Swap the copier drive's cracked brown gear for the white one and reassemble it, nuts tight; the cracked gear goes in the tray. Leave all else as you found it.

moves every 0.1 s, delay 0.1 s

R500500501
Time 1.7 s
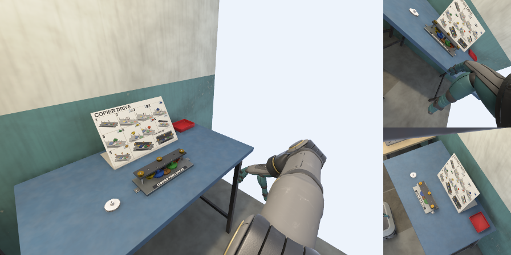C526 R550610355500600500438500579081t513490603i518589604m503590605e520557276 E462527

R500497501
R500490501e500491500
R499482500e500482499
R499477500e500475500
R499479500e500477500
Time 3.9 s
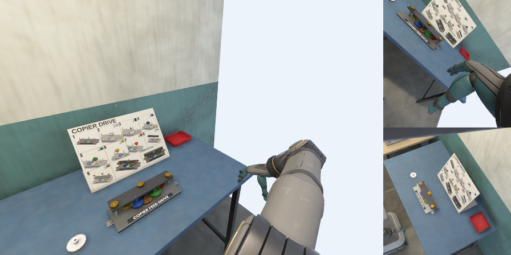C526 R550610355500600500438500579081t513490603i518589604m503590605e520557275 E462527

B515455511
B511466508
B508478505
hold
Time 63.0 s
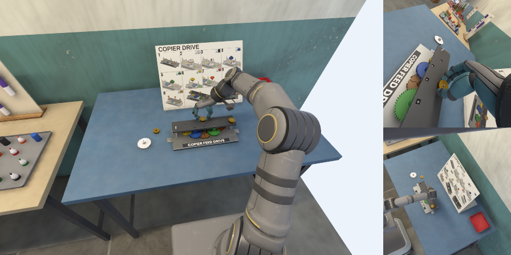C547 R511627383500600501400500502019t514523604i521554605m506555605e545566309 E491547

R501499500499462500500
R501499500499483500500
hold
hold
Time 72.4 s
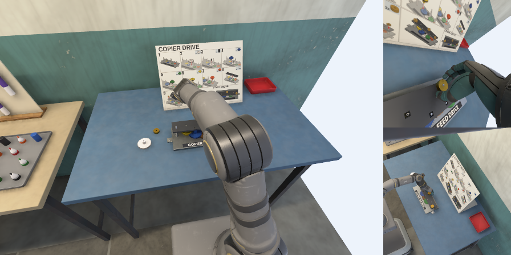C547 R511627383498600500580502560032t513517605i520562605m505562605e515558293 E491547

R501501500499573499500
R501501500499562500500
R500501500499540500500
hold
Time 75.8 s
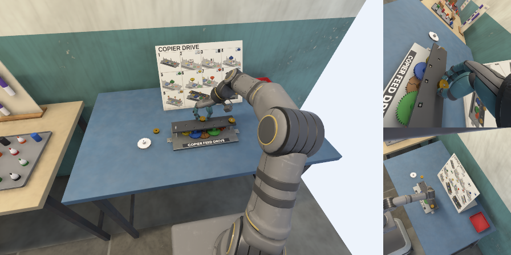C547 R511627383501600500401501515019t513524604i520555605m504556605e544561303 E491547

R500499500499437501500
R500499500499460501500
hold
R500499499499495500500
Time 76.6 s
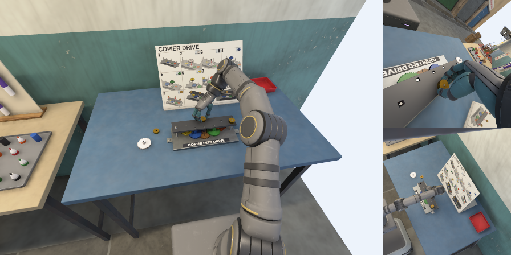C547 R512627383500600500414500450019t513523604i520555605m504556605e542579321 E491547

R500499500500517500500t500499500i500501500m500501500
R500499500500529500500i500502500
R501499500500545500500t501499500i500502500m500502500
R501498499500559501500t501499500i500502500m500503500
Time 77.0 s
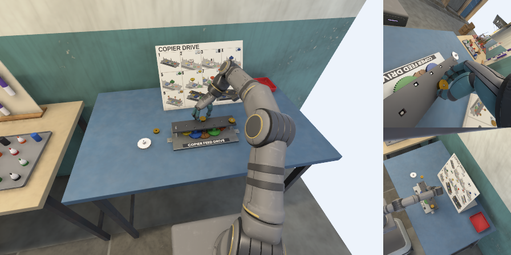C547 R511627383500600500405500468023t513521605i520557605m504557605e544575318 E491547

R501498499500568501500t501497500i500504500m500504500
R500498499500572501500t500496500
R499499500500573500500i500501500
R499499502500573500500i500501500
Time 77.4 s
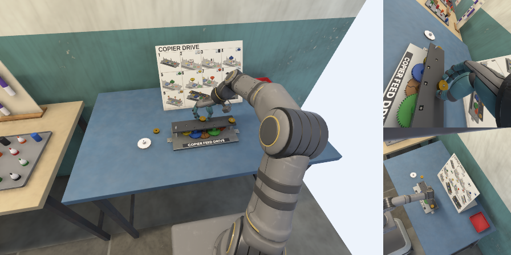C547 R511627383500600500405500532029t513518605i520560605m504561605e544560302 E491547

R500499502500567500500
R500499502500560500500m501500500
R500499502500554500500e473494481
R499499501501552500500
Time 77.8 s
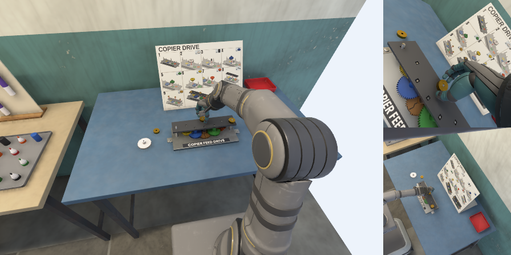C547 R511627383500600499463501593032t513517605i520561605m505561605e535553288 E491547

R499499501501552500500e471500493
R500500500501556499500
R501500500500562499500
R501500501500568498500
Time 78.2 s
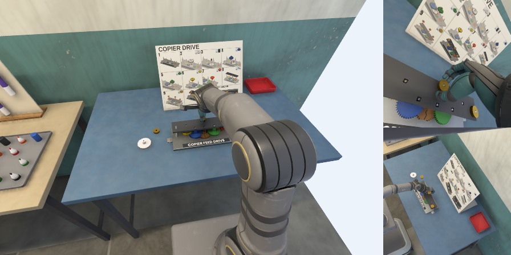C547 R511627383498600499522502598032t513517605i520561605m505561605e527552285 E491547

R501500501500572498500
R500500501500574498500
R500501500500574498500
R500501500500574498500
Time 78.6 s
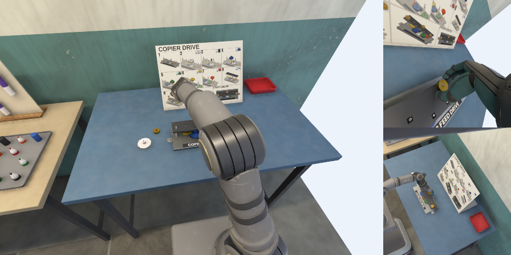C547 R511627383498600500580502560032t513517605i520561605m505561605e515558293 E491547

R501501500499573499500
R501501500499562499500
R501501499499540500500
hold
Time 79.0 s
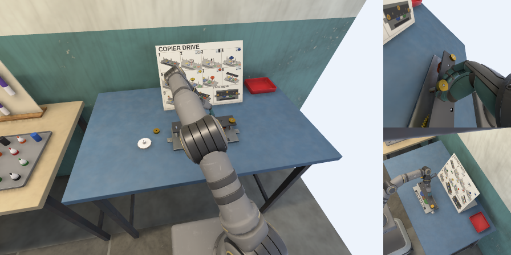C547 R512627383500600500597500475032t513517605i520561605m505561605e506573309 E491547

hold
hold
R501500501500500500500
hold
hold
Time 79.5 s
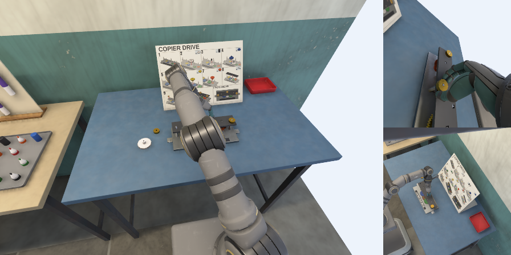C547 R512627382500600500594500466032t513517605i520561605m505561605e506577313 E491547

R500499500500499500500t500503500i500499501m500498500
R500499500500498500500t500506500i500496501m500495500
R500499500500494500500m500495500
R501500500500490500500t500505500i500494500m500495500
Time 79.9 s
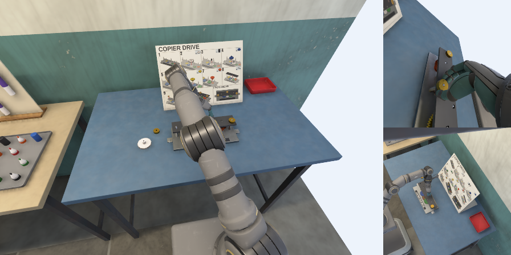C547 R511627383500600500594500467026t513520605i520559606m505558605e506577313 E491547

R501500500500483500500t500501500i499498500m500499500
R501500500500475500500t500507498i499496499m500498499
R500499500500459500500t500512497i499495498m500496498
R500499499500443500500t500515496i499494498m500495498
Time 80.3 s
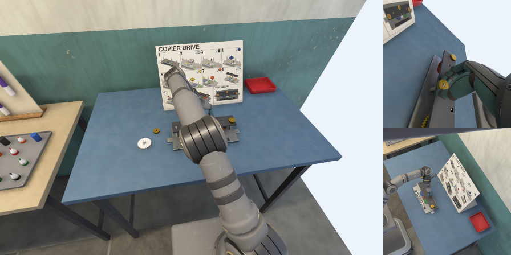C547 R511627383500600500599500487022t514521605i520556606m505556605e506573309 E491547

R501499499500432500500i499494498m500494498
R501498498500428500500t500515495i499493498
R502498499500427500500t500517495i499492498m500493497
R502498500500428500500m499492497
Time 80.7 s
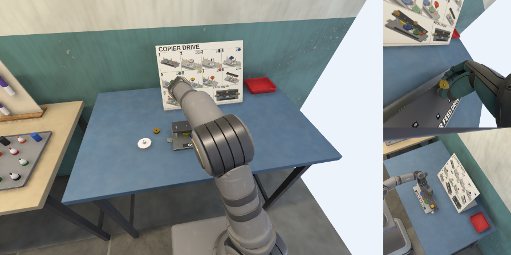C547 R511627383500600499582500558020t514523604i520556605m506556605e512560295 E491547

R502498501500432501500
R502498502500437501500
R502497502501442501500e530494493
R502497503501445501500
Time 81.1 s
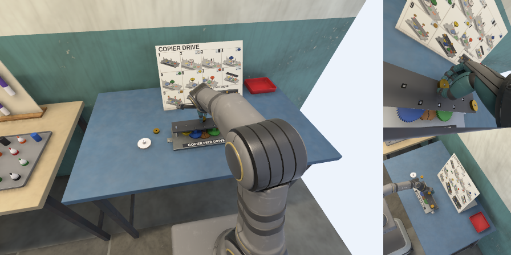C547 R511627383500600498518502598020t514524604i520556605m505556605e524553286 E491547

R502497503501447501500e529501508
R501498502501445501500
R501498502501439501500t498516494e534510525
R501498501501433502500
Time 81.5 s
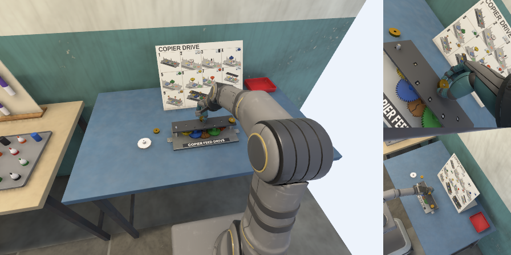C547 R511627383502600499458502591020t514523604i520556605m504556605e533552287 E491547

R501498501500429503500
R502498501500427503500
R502498501500426502500
R501498501500426502500
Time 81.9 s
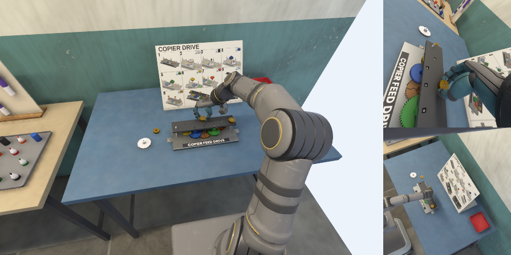C547 R511627383501600500406501533020t513523604i520555605m504555605e543559299 E491547

R500498501499427501500
R500499501499440501500
R500499500499462500500
R500499500
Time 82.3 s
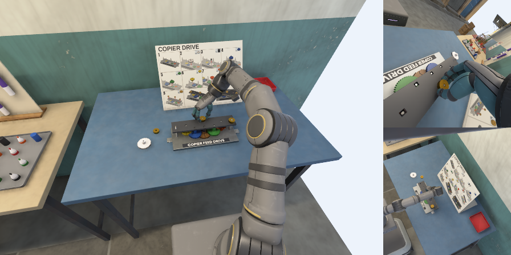C547 R511627383500600501409500458020t513523604i520555605m505555605e545575318 E491547

hold
hold
hold
R500499500499503501500t499513496i499495498m500495498
R500499500499507501500t500504499i500498499m500498499
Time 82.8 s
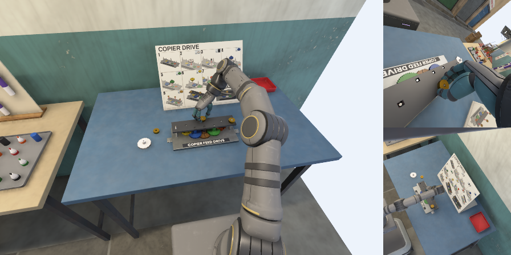C547 R511627383501600501413501450020t513523604i520555605m505555605e543579321 E491547

R500498500499517501500t500499500i500501500m500501500
R501498500500528500500t500499500i500502500
R501498500500545500500t500499500i500502500m500502500
R502498500500559500500t500499500i500503500m500503500
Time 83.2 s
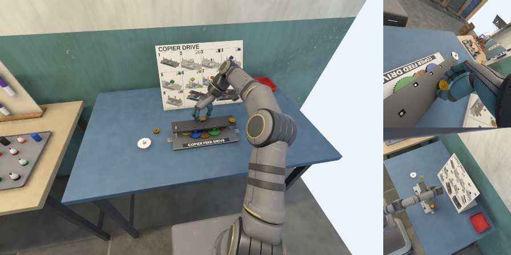C547 R511627383500600500405500468024t513520604i520556605m505556605e545576318 E491547

R501498500500569501500t500497500i500504500m500504500
R500499500500573500500
R499499500500573500500i500503500
R499499501500572500500
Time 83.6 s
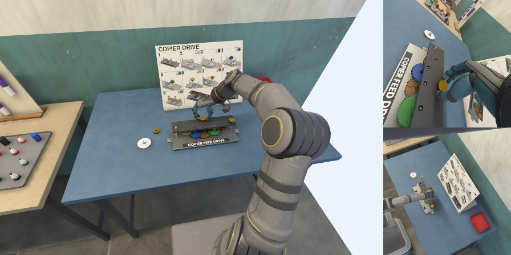C547 R511626383500600500406500533029t513518604i520560605m505560605e545561302 E491547

R500499502500566500500m501501500
R500499502501560500500e470488472
R500499502501555500500
R499499501501553500500e472496487
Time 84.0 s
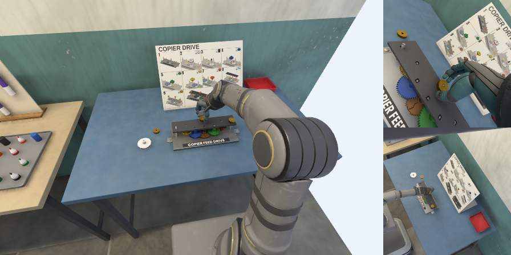C547 R511627383501600499463501593032t512517604i520561605m505561605e535553288 E491547

R500499501501552500500
R500500501500555500500e471503501
R501500501501562499500
R501500500500568498500
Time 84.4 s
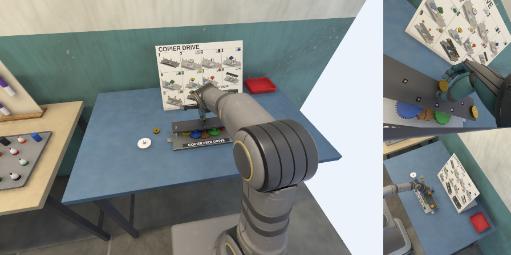C547 R511627383498600499522502598032t513517604i520561605m506561605e527552285 E491547

R501500500501572497500
R501500501500574498500
R500501501500574498500
R500501501499574499500
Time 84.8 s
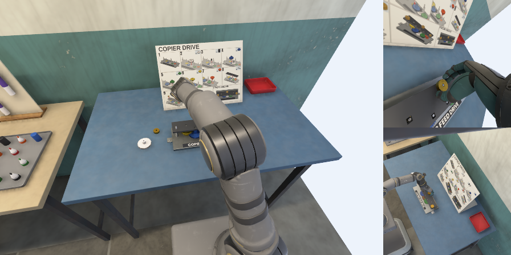C547 R512626383499600500586501551032t513517604i520561605m506561605e515557293 E491547

R500501500499573499500
R500501499499562499500
R500501499499540499500
hold
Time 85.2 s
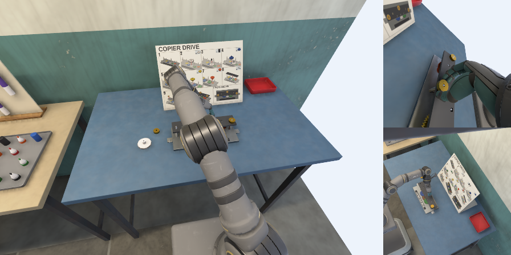C547 R511627383500600500597500475032t513517604i520561605m506561605e506573309 E491547

R501500499500505500500
hold
hold
hold
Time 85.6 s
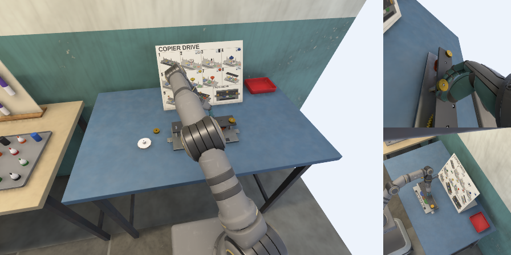C547 R511627383500600500594500466032t513517604i520561605m506561605e506578313 E491547

hold
hold
hold
R502500501
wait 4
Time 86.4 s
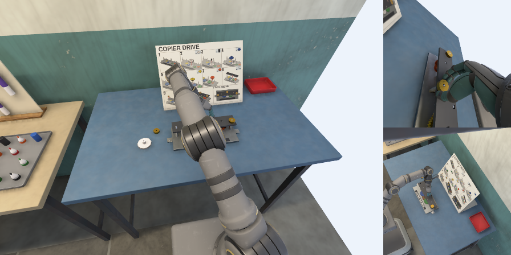C547 R512627383500600500594500466032t513517604i520561605m506561605e506578313 E491547

R500499500t500504500i500496500m500495500
R500499500500498500500
R500499500500495500500t500504500i500496500
R500499499500490500500t500504500i500496500m500495500
R500499500500483500500t500498500i500496500
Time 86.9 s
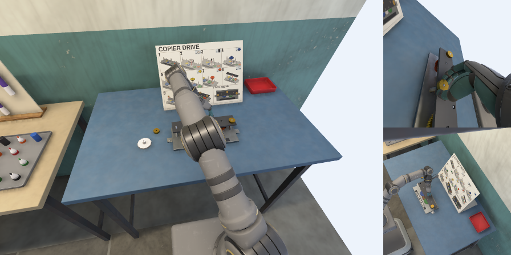C547 R512627383500600500595500469024t513520604i520557605m506557605e506577313 E491547

R500500499500474500500t500499500i500501500m499500500
R500500500500458501500t500508498i499498499m500498498
R500500500500443501500t501515496i499494498m500494497
R501499499500433500500t501513497i499494499m500495498
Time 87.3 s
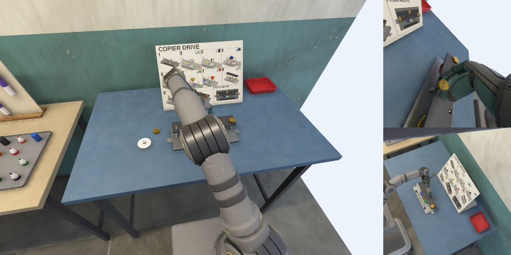C547 R512627383500600500600500502022t513522604i520556605m505555605e506571307 E491547

R501498499501428500500m500495499
R501498500501427500500t501513497i499493498m500494498
R501498500500427501500t500514496i499492498m500493498
R501498501500432501500t500516495i499491497m500492497
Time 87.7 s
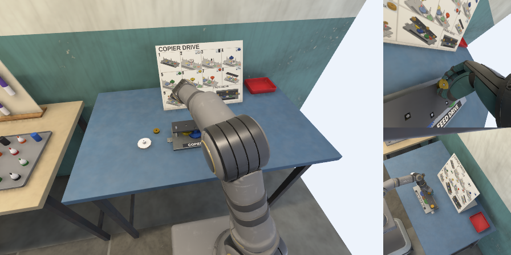C547 R512627383500600500568500574020t514523604i520556605m505555605e516557292 E491547

R501498502500438501500
R501498502501443500500e528495494
R500498503501446500500
R500498502501447500500t501513496i499492498m500493497e528501508
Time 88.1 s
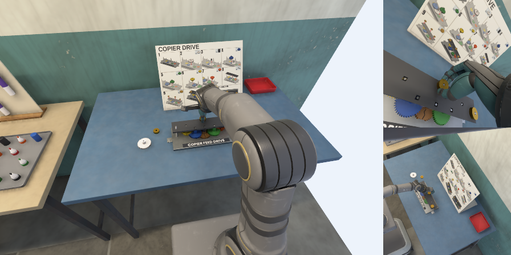C547 R511627383500600499503501600020t513523604i520556605m505555605e527552285 E491547

R500498502501444500500t500511497i499494499m500494498
R500498501501438501500t501513496i499493498e533509525
R500498500501432502500t500511497i499495498m499495498
R501499500501428502500t501512497i499493498m499494498
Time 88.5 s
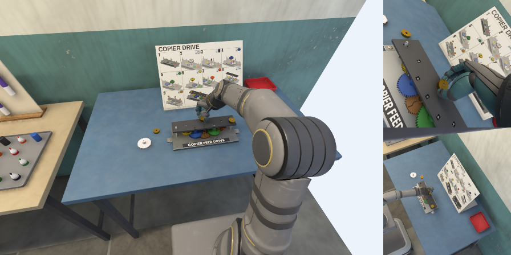C547 R512627383502600499450502587020t513523604i520556605m506555605e535553289 E491547

R501499499501427502500t501511497i500495499m500495498
R501499500501426501500i500494499
R501499499500426501500t501514496i499493498m500494497
R500499499500426500500t501516495i499492497m500493497
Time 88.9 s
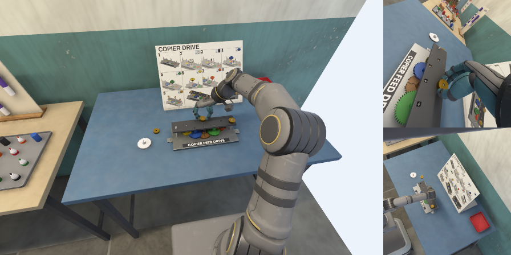C547 R511627383500600501401500512020t513523604i520556605m505555605e545562304 E491547

R500500499500440500500
R501500499500462500500t501518495i499491498m500491497
hold
Rt500515496i499492498m500493498
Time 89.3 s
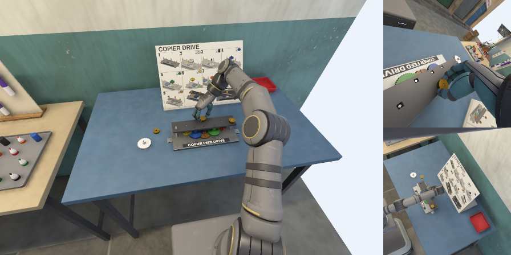C547 R511627383499600500413499451020t513523604i520556605m505554605e544578320 E491547

Rt501513497
Rt501515496
Rt501512497i499494499m500494498
R501499499500504499500t500504499i500498500m500498499
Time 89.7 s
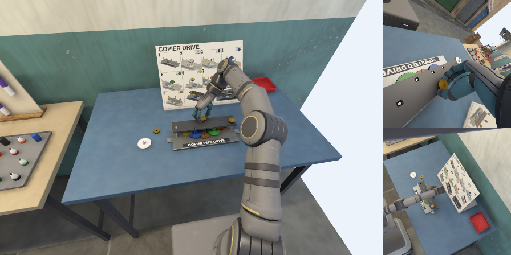C547 R511627383499600500414499449020t512523604i520555605m505554605e543580321 E491547

R501499499500508499500t500499500i500501500m500501500
R501499499499517499500t500499500i500501500m500501500
R501499500500528500500t501499500i500502500m500502500
R501499500500545500500t501498500i500503500m500502500
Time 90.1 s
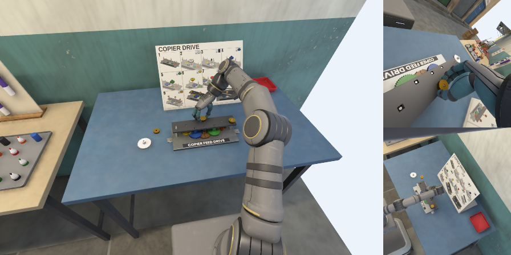C547 R512627383500600500409500459023t512520604i520557605m505556605e544578320 E491547

R501499499500559500500t501496500i500504500m500504500
R501498499500569500500
R500499499500573500500t500498500m500503500
R499499501500573500500i500501500m500502500
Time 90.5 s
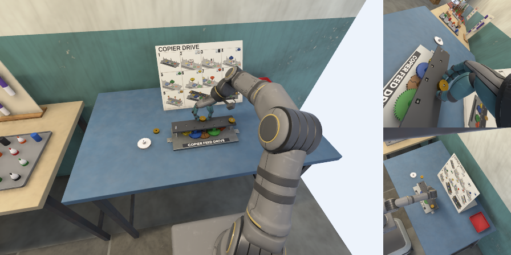C547 R511627383500600500401500512030t512518604i520560605m505560605e546564306 E491547

R499499501500572500500
R500499502500567500500
R500498502501560500500
R500499502501555500500e472494480
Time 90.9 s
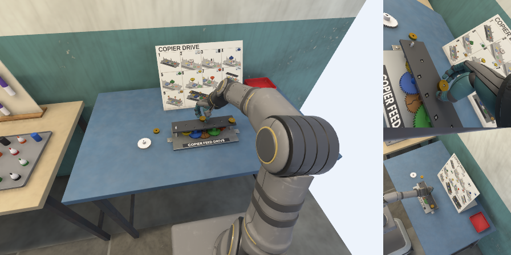C547 R511627383500600499449501586032t512517604i520561605m505562605e538554290 E491547

R500499502501552500500
R499499501500552500500e471500493
R500499500500555500500
R500499500501562499500
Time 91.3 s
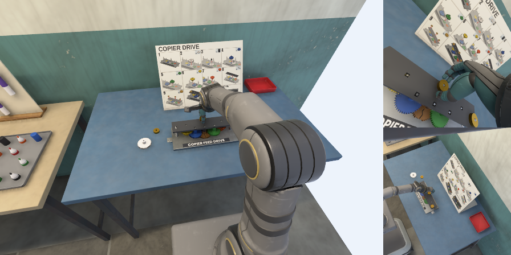C547 R511627383499600498506502600032t512517604i520561605m505562605e529552285 E491547

R501500500501568498500
R501500501501573497500
R501500501500574498500
R500501501499574498500
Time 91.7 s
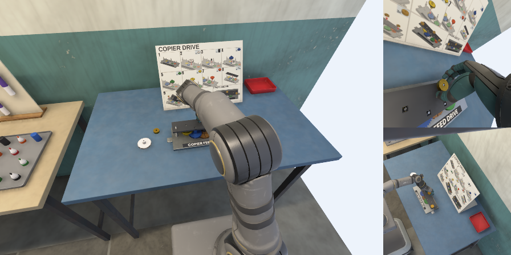C547 R511627383498600500573501568032t512517604i520561605m505562605e519555290 E491547

R501501501499574499500
R500501500499573499500
R501501499499562499500
R500501499499540499500
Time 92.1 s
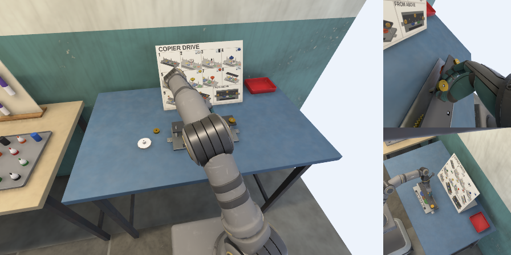C547 R512627383499600501600501490032t512517604i520561605m505562605e508569305 E491547

hold
hold
hold
hold
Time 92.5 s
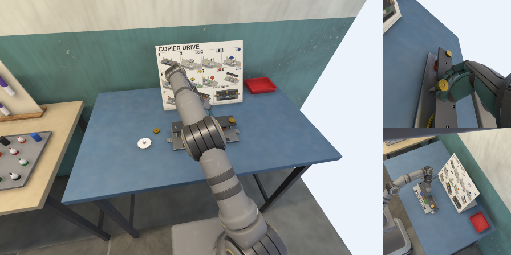C547 R511627383500600500594500466032t512517604i520561605m505562605e506578313 E491547

R501500500500499500500t500503500i500498500m500498500
R501500500500498500500t500505500i500495500m500495500
R501500500500494500500t500505500m500495500
R501500500500490500500t500505500i500495500m500495500
R500499500500483500500t500501500i500499500m500499500
R500500500500475501500t501507498i499497499m500498499
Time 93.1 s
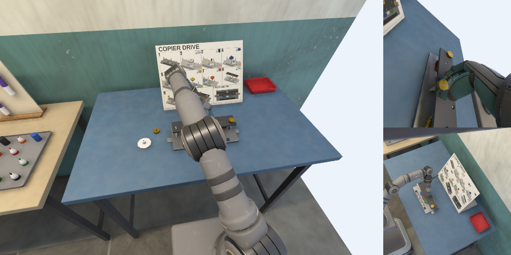C547 R512627383500600500596500471023t512521605i520556605m505557605e506576312 E491547

R500499500501459501500t501514496i499494498m500495498
R501499500501443500500t502518494i498491497m500492496
R501498499501432500500i499491497m500493497
R501498499500428500500t502517495i499490497m500492497
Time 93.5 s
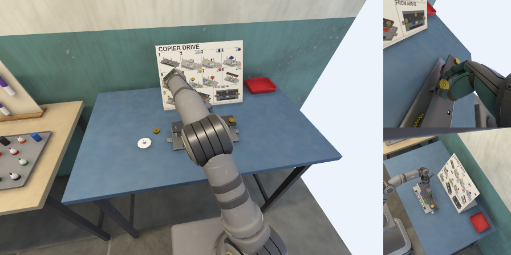C547 R512627383499600500599501510020t513523604i520556605m505555605e508567303 E491547

R501498500500427500500
R501498501500428500500t501517495
R501498501501432500500
R501498502501437501500
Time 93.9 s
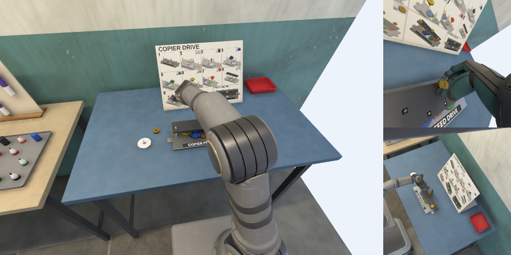C547 R512627383500600499560501580020t513523604i521556605m505555604e520555289 E491547

R501498502501442501500
R500498503501445500500e526498502
R500498503501447500500
R500498502501444500500e531505517
